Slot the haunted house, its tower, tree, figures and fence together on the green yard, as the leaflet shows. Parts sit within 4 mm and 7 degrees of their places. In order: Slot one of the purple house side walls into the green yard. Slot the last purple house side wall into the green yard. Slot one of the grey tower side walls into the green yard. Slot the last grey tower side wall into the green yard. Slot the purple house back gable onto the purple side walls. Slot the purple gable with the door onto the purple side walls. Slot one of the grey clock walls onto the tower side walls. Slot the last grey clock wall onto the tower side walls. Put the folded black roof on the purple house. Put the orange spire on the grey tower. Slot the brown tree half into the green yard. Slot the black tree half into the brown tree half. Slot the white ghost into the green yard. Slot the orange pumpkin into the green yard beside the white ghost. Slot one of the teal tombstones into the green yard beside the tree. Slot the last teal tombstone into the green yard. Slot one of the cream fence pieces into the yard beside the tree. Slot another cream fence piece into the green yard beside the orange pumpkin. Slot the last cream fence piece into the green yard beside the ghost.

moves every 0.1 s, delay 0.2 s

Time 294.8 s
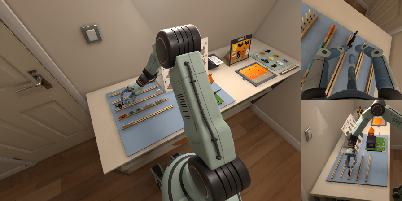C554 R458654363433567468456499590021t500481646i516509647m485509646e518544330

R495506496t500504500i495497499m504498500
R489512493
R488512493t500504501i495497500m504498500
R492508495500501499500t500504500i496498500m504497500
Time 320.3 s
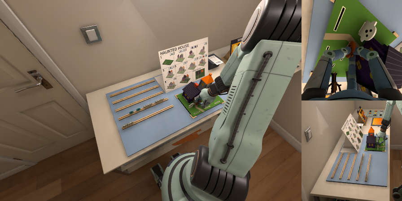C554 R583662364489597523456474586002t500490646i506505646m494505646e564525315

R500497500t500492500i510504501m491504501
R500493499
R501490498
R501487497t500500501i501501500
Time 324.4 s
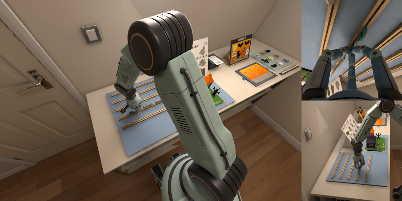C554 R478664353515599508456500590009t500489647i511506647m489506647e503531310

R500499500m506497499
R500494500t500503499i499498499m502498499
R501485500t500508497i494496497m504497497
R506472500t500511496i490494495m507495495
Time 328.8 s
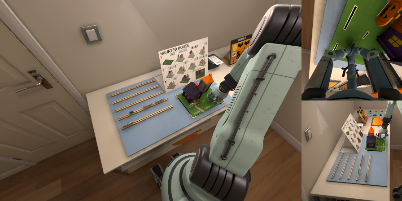C554 R608662371504596526456479587001t500490647i507504646m494504646e573530317

R500500502509500504500t500512494i496492496m505492496
R499501502508500504500t500510495i491494494m510494494
R500501502508500504500
R500502501509500504500
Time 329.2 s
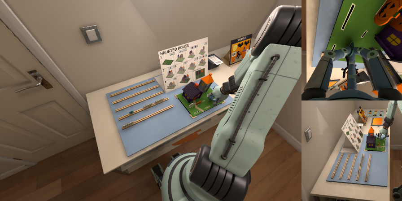C554 R608662371499593537457466584002t500490647i507504646m494504646e575530316

R500502501509500504500
R500501502
hold
hold
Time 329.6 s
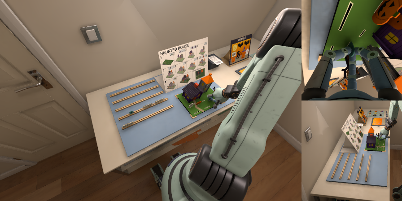C554 R608663372494588547460455580002t500491646i507506646m494506647e579531316

R500499502t500508496i493494495m508493494
Rt500501498i499497498m501497497
R499499502t500494500i507502500m493501499
R499498502t500492500i509503500m490503500
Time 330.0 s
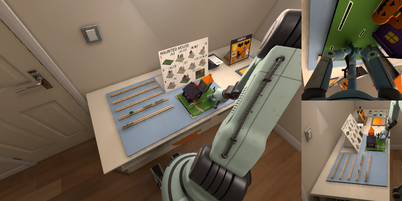C554 R608663372494588547460455580003t500490646i507506646m494506647e579531316

R500496501t500493500i509504501m490503501
R500494500t500495500i505502501
R501490498t500499501i502501501m498501501
R501487495
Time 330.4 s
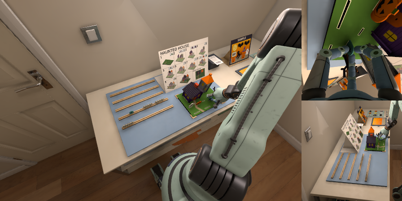C554 R608662372494588547460455579020t500482646i515509646m485509646e578530315

R500482491t500501500
R496477487
R486471482499500500500
R475468479497500499500
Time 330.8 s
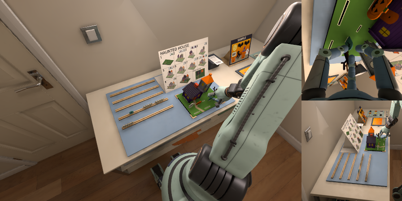C554 R608655369494588547459454579022t500482647i517509647m484509647e575524309

R463472480496499499500
R455479482495499499500
R450486484494500499500
R448491487495500499500
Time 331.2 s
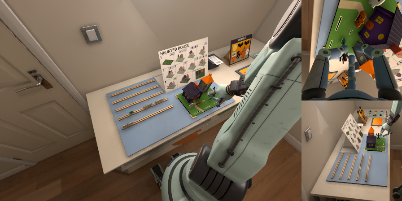C554 R595642361495590544459458581022t500482647i517509647m484509647e560513298

R446495489495500499500
R446498490494500499500
R447500492494499499500
R447501493494500500500
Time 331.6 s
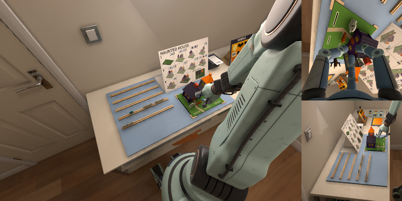C554 R572639356498593537458465584022t500482647i517509647m484509647e547508289

R447502493495500500500
R448503494495500499500
R447504495494501499500
R448504496494501499500
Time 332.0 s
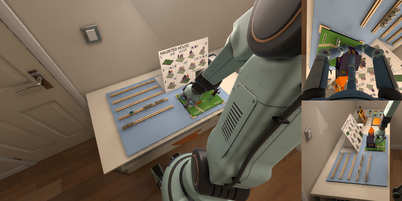C554 R548639353499595530457472586022t500482647i517509647m484509647e540507286

R447505496495500499500
R447505496495500499500
R446506496495500499500
R446507496495501499500
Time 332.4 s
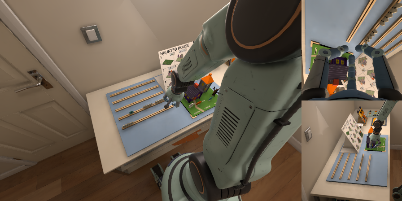C554 R525641351501597523457480588022t500482647i517509647m484509647e534509289

R446508496494501499500
R446508496494500499500
R447509496495500500500
R447510496495500500500
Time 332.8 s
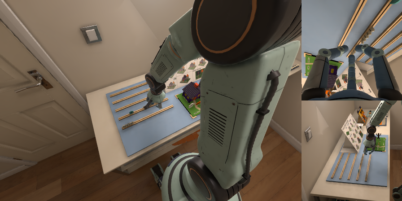C554 R501644350503599515457488589022t500482647i517509647m484509647e524513295

R448511496495500499500
R449513497495500499500
R456515498496500500500
R466517498497500500500
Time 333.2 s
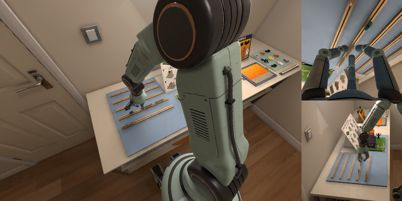C554 R478649348505600508456495590022t500482647i517509647m484509647e511521301

R482516499498500500500
R495513500499500501500
R500506500
R501502500
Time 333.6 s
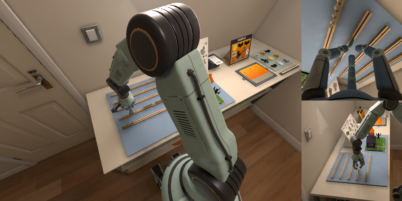C554 R466656347506600504457500590022t500482647i517509647m484509647e503528305

hold
hold
R501508500t500505500i495497500m505497500
R501516499
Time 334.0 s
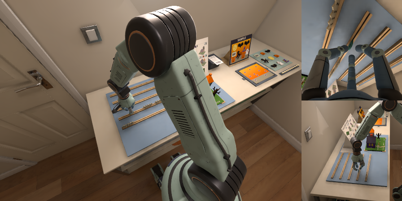C554 R466657347505600504457499590022t500482647i517509647m484509647e503528306

R501517500t500505500i495497500m506497500
R501512501t500505500i495497499m506497499
R501506500t500505500i495497499m506497499
Rt500503500i495497500m505497500
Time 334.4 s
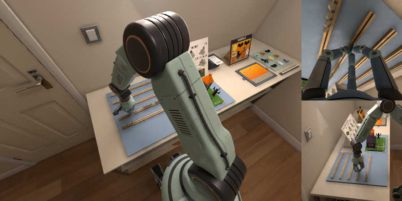C554 R466663347505600503457499590009t500488647i511506647m490506647e501531308

Rt500502499i498499499m502498499
R500499500t500506497i495496496m505496496
R500493500t500509495i492494494m509493493
R501484500i492494494
